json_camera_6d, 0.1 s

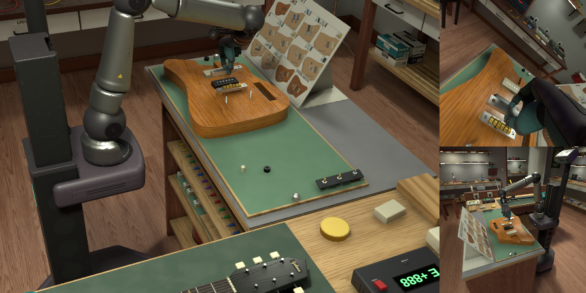R 22 -245 1788, -3 81 59, -39 -55 74, 5, tips 15 33 124, 16 61 126, 7 45 63, -10 42 56, -22 42 51. Base. Camera 1831, 2 -81 -58
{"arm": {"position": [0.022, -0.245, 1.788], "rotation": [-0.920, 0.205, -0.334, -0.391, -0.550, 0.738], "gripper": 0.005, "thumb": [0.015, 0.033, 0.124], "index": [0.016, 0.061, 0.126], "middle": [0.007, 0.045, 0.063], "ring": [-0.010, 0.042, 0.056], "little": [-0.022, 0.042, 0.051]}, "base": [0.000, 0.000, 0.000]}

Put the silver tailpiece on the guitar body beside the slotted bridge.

{"arm": {"position": [0.053, -0.195, 1.759], "rotation": [-0.920, 0.203, -0.336, -0.391, -0.545, 0.741], "gripper": 0.000, "thumb": [0.016, 0.044, 0.121], "index": [0.018, 0.049, 0.122], "middle": [0.007, 0.045, 0.063], "ring": [-0.010, 0.042, 0.056], "little": [-0.021, 0.041, 0.051]}, "base": [0.000, 0.000, 0.000]}
